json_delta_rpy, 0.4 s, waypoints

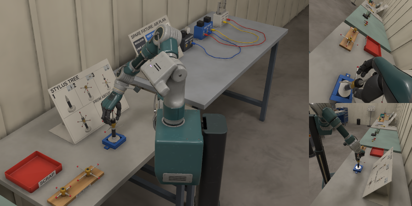R 331 -455 139, -2 2 -100, 67 74 0, 36, tips 15 22 124, 23 72 126, 7 72 125, -10 40 66, -22 39 59. Base. Camera 73 1217 1314, 3 -84 -54, -100 -4 1

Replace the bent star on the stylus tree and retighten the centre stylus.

{"arm": {"position": {"x": 2.4, "y": 0.8, "z": 0.8}, "rotation": {"roll": -1.1, "pitch": -0.5, "yaw": -52.4}, "thumb": {"thumb_x": -0.2, "thumb_y": -0.3, "thumb_z": 0.0}, "index": {"index_x": 0.0, "index_y": -0.4, "index_z": -0.5}, "middle": {"middle_x": 0.0, "middle_y": 0.5, "middle_z": -0.7}, "ring": {"ring_x": -0.1, "ring_y": 0.2, "ring_z": 0.0}, "little": {"little_x": 0.2, "little_y": -0.2, "little_z": 0.0}}, "base": {"forward": -0.1, "left": -0.1, "turn_left": 0.0}}
